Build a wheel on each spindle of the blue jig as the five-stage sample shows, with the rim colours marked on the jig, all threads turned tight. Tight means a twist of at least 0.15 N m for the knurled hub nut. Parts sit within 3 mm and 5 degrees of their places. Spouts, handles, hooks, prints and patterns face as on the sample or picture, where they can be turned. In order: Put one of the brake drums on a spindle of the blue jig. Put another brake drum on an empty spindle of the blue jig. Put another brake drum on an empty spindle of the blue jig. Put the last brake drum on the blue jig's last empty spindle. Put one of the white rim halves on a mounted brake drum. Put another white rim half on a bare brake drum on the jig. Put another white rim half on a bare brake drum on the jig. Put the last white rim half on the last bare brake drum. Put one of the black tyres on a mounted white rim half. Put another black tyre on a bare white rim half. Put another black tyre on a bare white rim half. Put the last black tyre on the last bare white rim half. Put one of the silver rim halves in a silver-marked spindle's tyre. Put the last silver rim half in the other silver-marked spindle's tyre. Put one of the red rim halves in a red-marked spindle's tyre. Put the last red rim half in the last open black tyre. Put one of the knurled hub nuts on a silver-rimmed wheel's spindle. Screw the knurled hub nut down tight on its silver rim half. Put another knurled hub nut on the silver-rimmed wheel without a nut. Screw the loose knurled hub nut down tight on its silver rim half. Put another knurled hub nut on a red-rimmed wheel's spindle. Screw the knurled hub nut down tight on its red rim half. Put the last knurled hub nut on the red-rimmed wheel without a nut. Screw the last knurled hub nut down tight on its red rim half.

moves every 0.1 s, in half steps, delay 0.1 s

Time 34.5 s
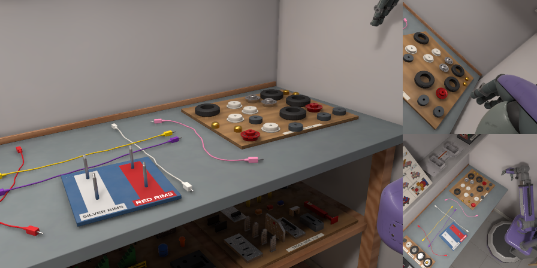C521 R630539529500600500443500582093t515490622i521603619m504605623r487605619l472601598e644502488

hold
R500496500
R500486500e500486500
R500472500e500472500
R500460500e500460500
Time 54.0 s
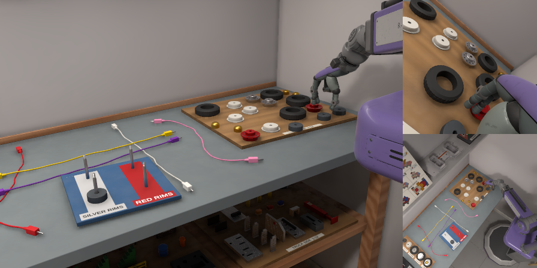C521 R594600548500600500451500587052t515514622i523581623m507582622r492531578l482532570e610542501

hold
hold
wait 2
R498498499
hold
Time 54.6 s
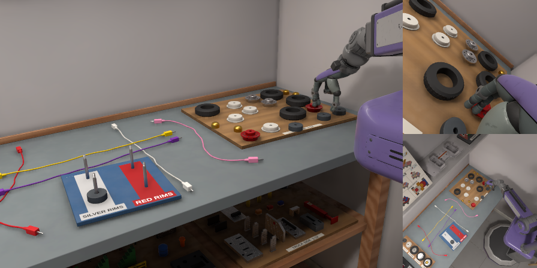C521 R594600548500600500451500587052t515514622i523581623m507582622r492531578l482532570e611543501

hold
R500500500
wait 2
R501508498
R501518498
R501526498
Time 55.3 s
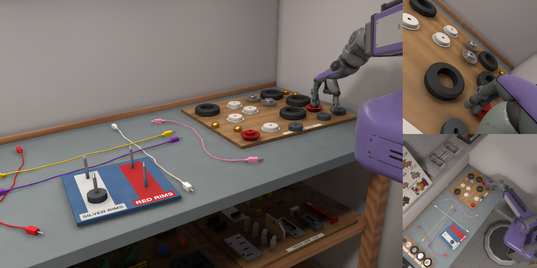C521 R594601548500600500451500587052t515514622i523581623m507582622r492531578l482532570e610544501

R501530498i500501499m500499500
R501526498t500504500i500498499m500495500
R500518500t500507500i500494500m500492500
R500510500t500509500i500493500m500496500
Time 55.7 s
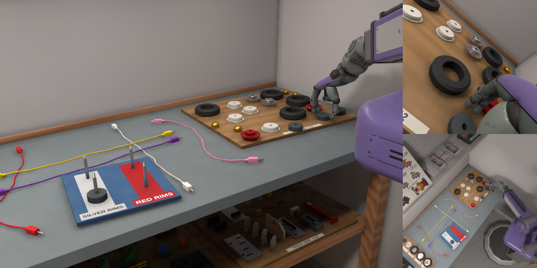C521 R594607548500600500451500587050t515515622i523581623m507580623r492531578l482532570e611549501

Rt500507500m500496500
Rt500495500i500496500m500496500
R500500500i500497500
Rt500500499i500501500m500501500
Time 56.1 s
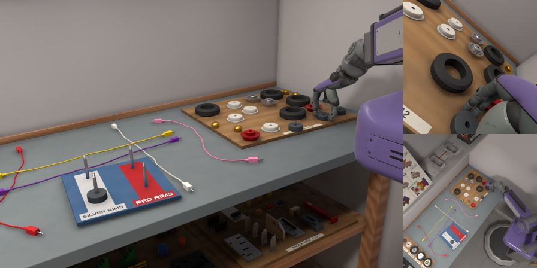C521 R594608548500600500451500587039t515520622i523574623m507573623r492531578l482532570e611550502

Rt501518496i500494499m499493498r500499497l501500499
Rt503535488i499485497m499485494r500499496l501499496
Rt505541481i498479495m499478491r500499496l502499496
Rt504538483r500499496l502499496
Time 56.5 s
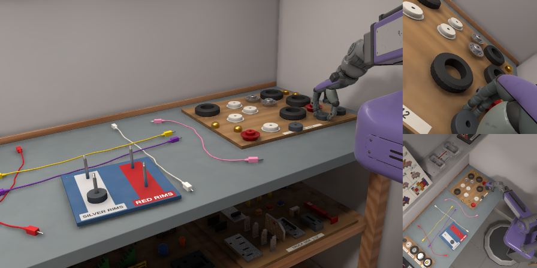C521 R594608548500600500451500587033t516523621i524571622m506572622r492531576l482532568e610550501

Rt504537484i497479495m499477491r500499496l501500496
Rt503533487i498482496m499480493r500499496l501499496
Rt502527490i499486497m500485495r500499496l501499496
Rt501521494i499491498m501489497r500499496l501500496
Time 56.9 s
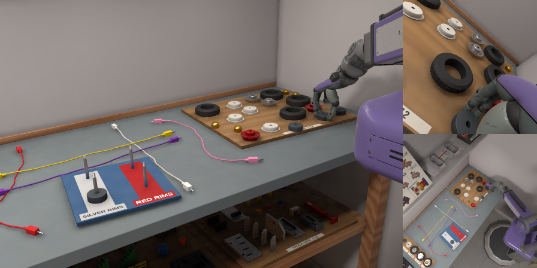C521 R594608548500600500451500587032t516523621i523570623m505571622r492529572l483531563e610550501

Rt500514496i499494499m501492498r500499496
R500496500t500508499i499497500m500495499r500499496l500500498
R498480499t500506499i500498500m500496499r500500496l500500498
R494460499t500508498i500497499m500494498
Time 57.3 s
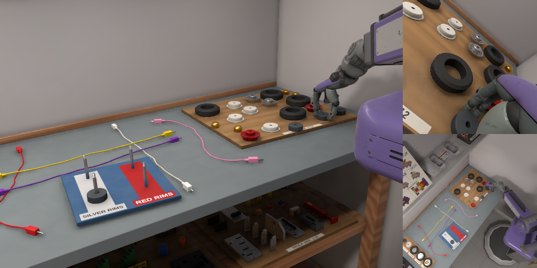C521 R594608548500600500451500587034t515522622i523571623m506572623r492528568l484531559e610550501

R474440493500498500500t500509498r500500497
R449430487499496502500t500512497i499495499m500493498r500500497
R423444481499492502500t501519495i499492499m500490497r499501498
R402464475500490500500t502525492i498489498m500486496
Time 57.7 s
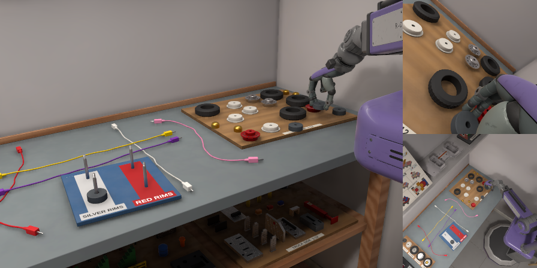C521 R588597546500600500450500587034t515522622i524571622m506572623r492528565l483531557e606541500

R393482472500490500500i499489498
R390492470500490500500i499488498r500500498
R391496468499490502500t502522493i499489498
R393496465499490502500t501520494i498490498m499487496
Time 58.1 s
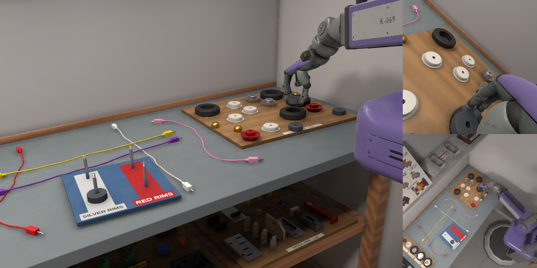C521 R567592541501600500444501583033t515523622i524570623m507572623r492529565l483531556e590536496

R396496462501490503500t501518495i498492499m499490497
R395494461501490503500t501515496i499494499m499491497
R394494458499490502500t501514497m500492498
R397496458499490502500t501512497i499495499m500493498
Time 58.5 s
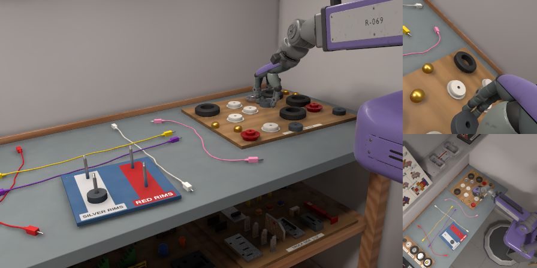C521 R544591534500600500438500579033t515522622i523571623m506572623r492529564l483531556e574536491

R399496454499490502500t501511497
R400496453501490503500
R401494451501490503500t501513497m500492497
R400494448499490502500t501516496i500493499m500490497
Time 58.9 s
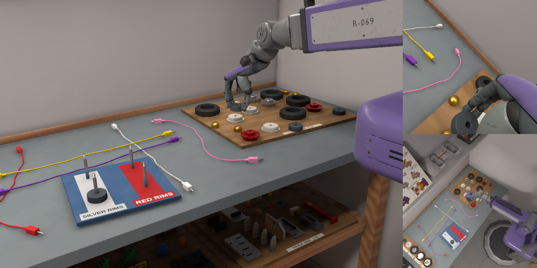C521 R523591524500600500433500574034t515522622i523571623m506572623r492529564l483531556e557535486

R401496447500490500500t501518495i500492499m500489497
R404496446500490500500t501519495
R403494443499492502500
R406494440499492502500t501517496m500490497
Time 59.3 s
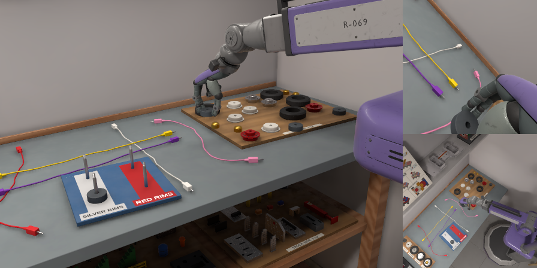C521 R501590514501600500428500569033t515522622i524570623m506571623r492529564l483531556e540535479

R408494439499490502500t501515496i499494499m500491497
R409494437499490502500t500513497i499495499m500492498
R410494436499490502500t500512497m500493498
R411494434499490502500t500511498
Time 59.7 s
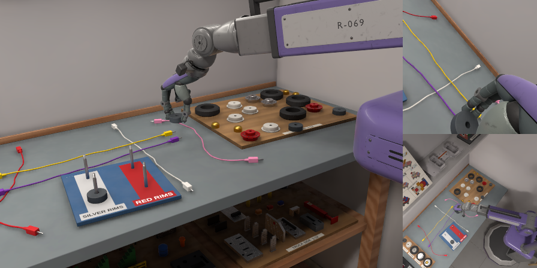C521 R481589501501600500424501565034t515522622i524570623m507571623r492529564l483531556e524535470

R413494432499490502500i499496500
R415496429499492502500t501512497i499496499
R417496428499492502500
R418494426499490502500t501511497i499496499m500494498
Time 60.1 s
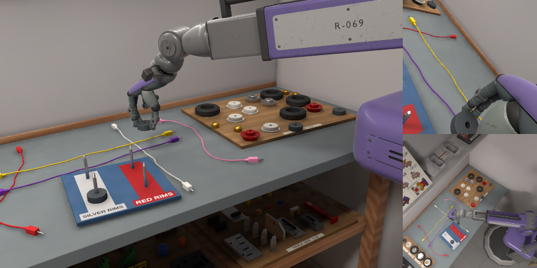C521 R465589489501600500420501560034t515522622i524571623m507571623r492529564l483531556e508534461

R419494425499490502500t501512497m499492497
R421494423499490502500t501515496i499493499m499490497
R427496427499492502500t501518495i499492499m499489497
R438498434499492502500t501520495i499491499
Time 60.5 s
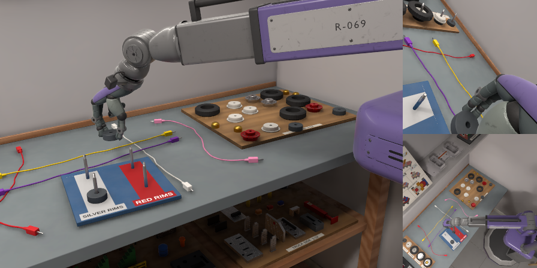C521 R445588471501600500416501554034t515522622i523571623m506571623r492529564l483531556e493534450

R453504447499494502500t501519495
R470506465500496500500t501518495i499492498
R488504485t501515496i499493499m500491497
Rt500512497i499495499m501493498
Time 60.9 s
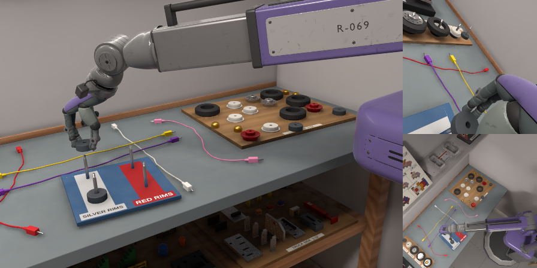C521 R434589460501600500413501550033t515522622i523570623m506571623r492529564l483531556e483535442

R503498499499500502500m501492497
Rt500511497
Rm500493498
R502508501t501514497m499492498
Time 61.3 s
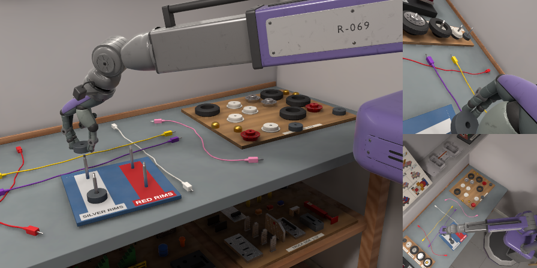C521 R433589459500600500413500550034t515522622i523571623m507571623r492529564l483531556e483535441

R502520501t501517496i499494499m499491497
R503524499t501518495i499493499m500490497
R503524499
R503526499t501517496
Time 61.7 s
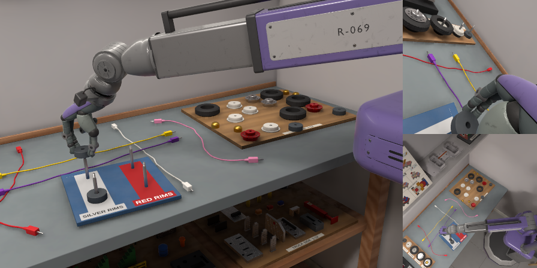C521 R433593459500600500413500550034t515522622i523571623m506571623r492529564l483531556e483538441

R502532501
R502542501t501515496i500494499m499491497
R503550499t500511497i500495499m500493498r500500499
R503542499t500504500i500499500m500498500
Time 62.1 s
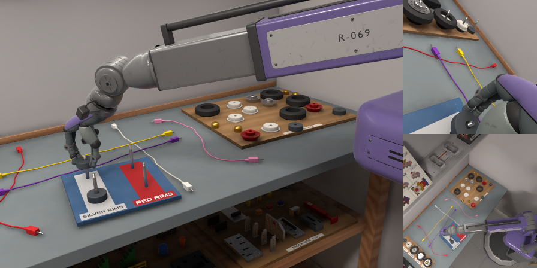C521 R433601459500600500413500550034t515522622i523570623m506571623r492529564l483531556e483545442

R503530499t500499500i499500500m501500500r499500500l500500499
R502514501i499501500m500501500r499500500l500500499
Ri500501500r500500499l500500501
Rt500500499i500502500m500502500r501500500l500500501
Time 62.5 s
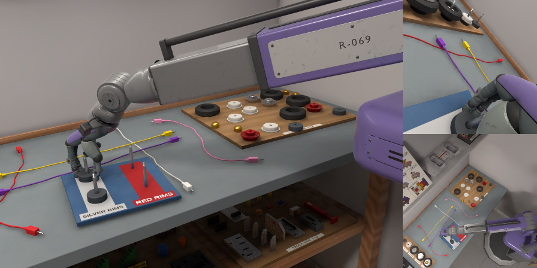C521 R433607459500600500413500550037t515520622i523571623m507572623r492529564l483531556e483551442

Rt500498500i500503500m500504500
Rt500494500i500507500m500509500r500500503l500500502
Rt500493500i500507500m500511500r499499505l500500509
Rt500495500m500510500r499502509l500500507
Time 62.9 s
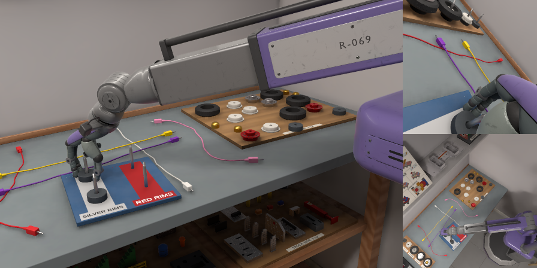C521 R433608459500600500413500550043t515518622i523575623m507576623r493529565l483531557e483551442

Ri500503500r500501504
Rm499503500r499502505l500500505
Rr499502505l500502507
R504498500t500506500i500496500m500496500r500501504l500502505
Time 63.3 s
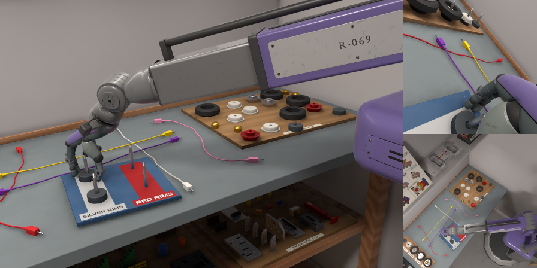C521 R433608459500600500413500550055t515513622i523581623m506585623r492530573l482530564e483551442

Rt501515498i500492500m500491499r500500497l501501500
Rt502523495i500488499m500487498r500499496l501499496
Rt500495500i501504500m500500501r500500501l500501502
Rt499489501m500504501r500501503l500500504
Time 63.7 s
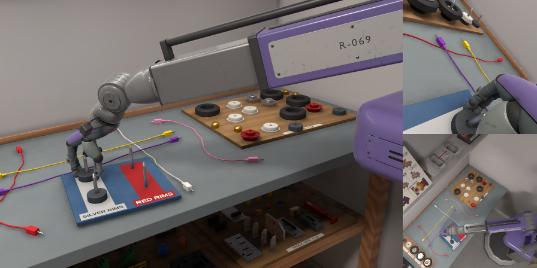C521 R434608459500600500413501550037t516523621i523573623m506577622r491531575l483531566e483551442

Rt499488501i500508500
R502486501t500495501i500503500m500503500l500501502
R502468501t500500501l500501501
R505442503t500502500
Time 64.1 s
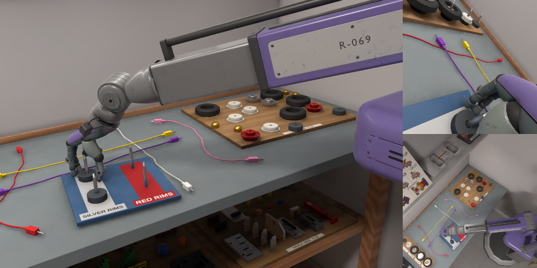C521 R434607459500600500413500550054t515512622i524582623m506581623r491532578l482532570e483550442

R507418507
R525418525500502500500
R549442554500506500500
R571470576500510500500
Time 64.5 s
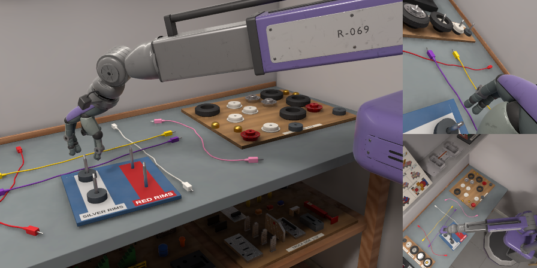C521 R436593461500600500414500550052t515514622i524582623m506582623r491532578l482532570e485538443

R581490582500510500500
R584498582502510501500
R584502582502510501500
R586502578500512500500
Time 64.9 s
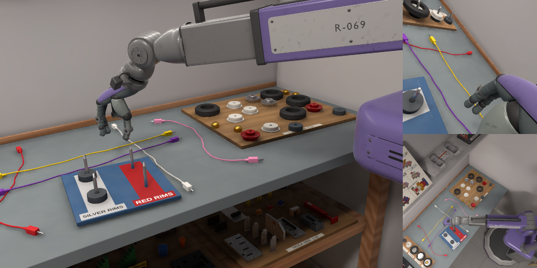C521 R451589477500600500417500556052t515514622i524582623m506582623r491532578l482532570e499535455

R588502578501510498500
R589502576501510498500
R590502574501510498500
R591500570500510500500
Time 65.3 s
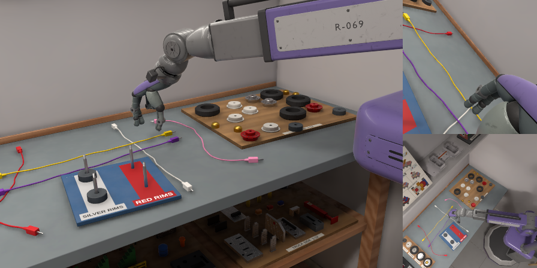C521 R469590494500600500422500562052t515514622i524582623m506582623r491532578l482532570e514536466

R594500569500510500500
R593500566501512498500
R596502566501512498500
R598502565501510498500
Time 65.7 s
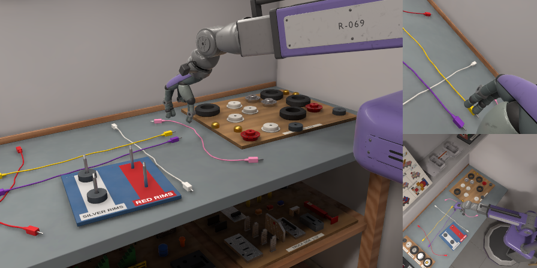C521 R488591508499600499427500568052t515514622i524582623m506582623r491532578l482532570e529536476

R600502563500510500500
R601502562500510500500
R601502557501510498500
R600502555501510498500
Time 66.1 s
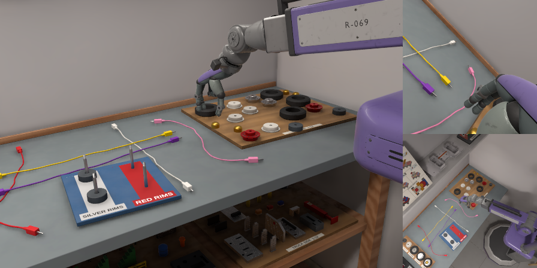C521 R508591521499600499432500573052t515514622i524582623m506582623r491532578l482532570e546536485

R603502554501510498500
R604500552501510498500
R605500550501512498500
R606502549501512498500
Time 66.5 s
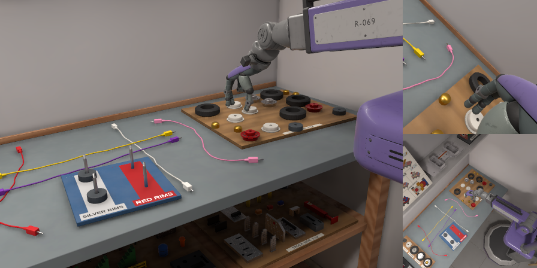C521 R529592533499600500437500578052t515514622i524582623m506582623r491532578l482532570e562537492

R606502546501510498500
R607502544500510500500
R608502543500510500500
R607502540501512498500
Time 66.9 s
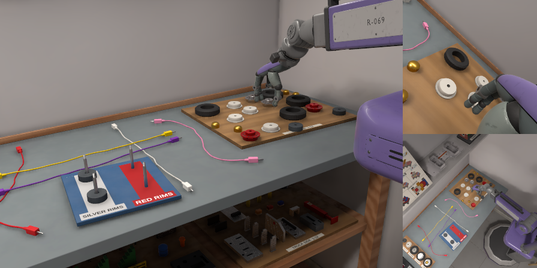C521 R552593542499600499443500582052t515514622i524582623m506582623r491532578l482532570e579537499

R611500537501512498500
R612500536501512498500
R608502534501510498500
R610504530501510498500
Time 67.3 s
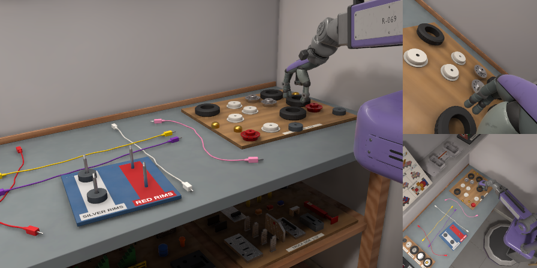C521 R574593550499600500450500587052t515514622i524582623m506582623r491532578l482532570e596538504

R612506529501512498500
R606510525500512500500
R600518521498510499500
R579524516499508497500
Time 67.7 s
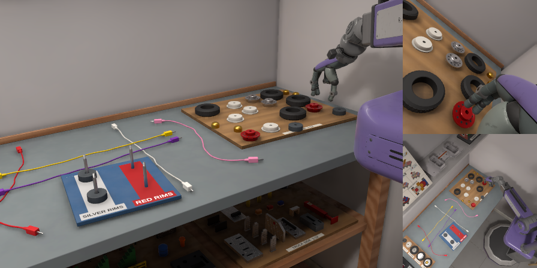C521 R597595556499600500457499590052t515514622i524582623m506582623r491532578l482532570e613539509

R548528510
R523522505501502498500
R507512500
R501502498
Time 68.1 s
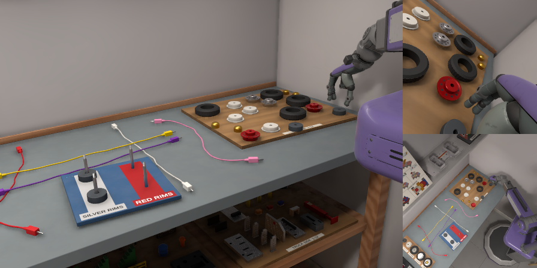C521 R609600559500600500460500592052t515514622i524582623m506582623r491532578l482532570e621544511

hold
hold
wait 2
R498500499
hold
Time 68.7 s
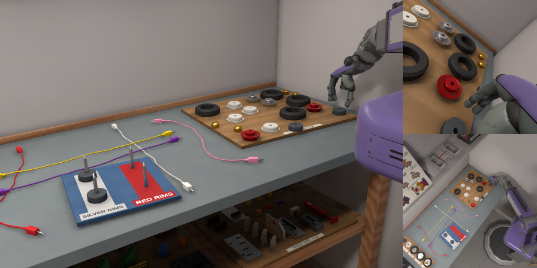C521 R609600559500600500460500592052t515514622i524582623m506582623r491532578l482532570e621544511

hold
hold
R501508498
R502518497
R502524497
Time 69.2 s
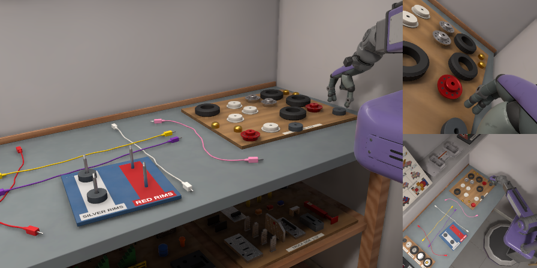C521 R609601559500600500460500592052t515514622i524582623m506582623r491532578l482532570e621545511

R501526498t500501500i500498500m500499500
R500524500t500504500i500495500m500495500
R500518500t500508500i500492500m500492500
Rt500509500i500495500m500495500
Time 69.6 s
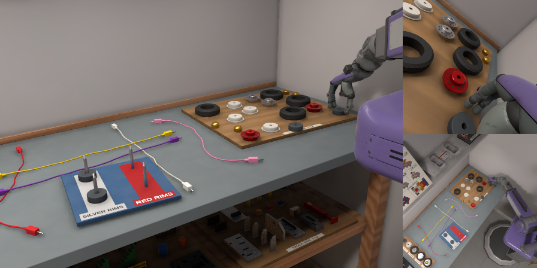C521 R609606558500600500460500592051t515515622i524581623m506581623r491532578l482532570e621549511

Ri500495500m500495500
Rt500497500i500498500m500499500
Rt501511497i499490499m500492498r500499497l501500498
Rt503529489i498483497m500484495r500499496l501499496
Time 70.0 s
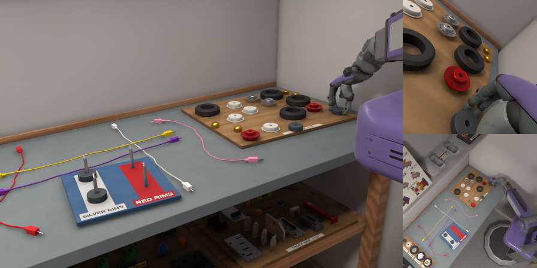C521 R609608559500600500460500592038t515521622i524574623m506574623r491532578l482532570e621550511

Rt504535485i498480495m499482493r500499496l502499496
R499496497t503528489i498484496m499486495r500499496l502499496
R498480499t503528490i498480496m500483495r500499496l502500496
R493460500t502524492i498483497m500485496r500499496l501499496
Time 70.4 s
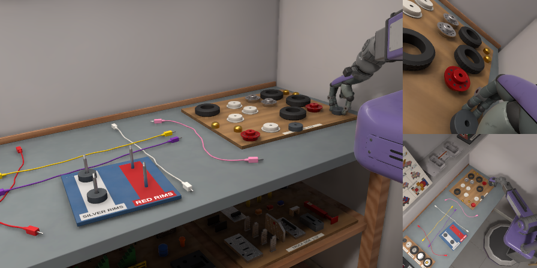C521 R609608558500600500460500592033t515523621i524572623m505571622r492531574l483531565e621550511

R475440499t501520494i498486498m500488497r500499496l501499496
R450434497500498500500t501515496i498489498m500492498r500499496l500499496
R422444494500496500500t500511497i499492498m500494498r500499496
R404464493500494500500t500508499i499494499m500496499r500499496
